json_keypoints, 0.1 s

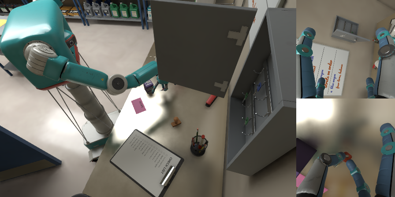R 549 -288 49, -2 0 -100, 4 -100 0, 7, tips 0 -10 124, 79 0 120, 0 11 124, -79 0 120. L 304 -72 701, 27 -95 -18, -90 -17 -41, 126, tips 0 73 123, 73 0 123, 0 -73 123, -73 0 123. Camera 309 -955 885, 11 60 -79, 93 -34 -13
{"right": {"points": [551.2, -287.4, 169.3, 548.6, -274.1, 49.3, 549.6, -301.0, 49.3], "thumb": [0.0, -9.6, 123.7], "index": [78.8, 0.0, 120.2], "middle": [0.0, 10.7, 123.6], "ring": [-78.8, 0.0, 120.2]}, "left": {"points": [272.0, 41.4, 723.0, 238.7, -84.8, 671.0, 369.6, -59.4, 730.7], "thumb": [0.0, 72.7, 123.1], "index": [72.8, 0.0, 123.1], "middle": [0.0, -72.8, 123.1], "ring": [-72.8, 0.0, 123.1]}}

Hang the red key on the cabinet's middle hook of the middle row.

{"right": {"points": [547.3, -289.7, 173.8, 547.0, -280.7, 53.7, 547.5, -300.7, 53.8], "thumb": [0.0, 1.0, 117.9], "index": [75.9, 0.0, 121.8], "middle": [0.0, -3.7, 114.8], "ring": [-75.9, 0.0, 121.8]}}
